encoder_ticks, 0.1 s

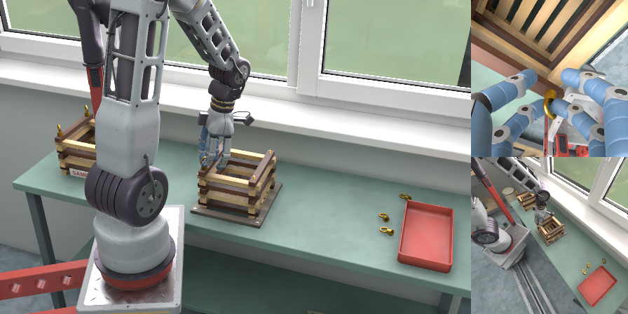R joints -53 9 134 10 47 120, 484 279 866, -20 -5 -98, 26 -97 -1, 23, tips 18 -20 147, 18 20 146, -18 9 145, -18 -8 145. Torso joints 296. Base. Camera 485 -894 1584, 5 86 -52, 100 -5 0
1446,2153,3571,2166,2578,3415,23,18,-20,147,18,20,146,-18,9,145,-18,-8,145,296,0,0,2048

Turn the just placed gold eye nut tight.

1488,2116,3621,2235,2522,3662,23,18,-20,147,18,20,146,-18,-5,140,-18,4,140,296,0,0,2048
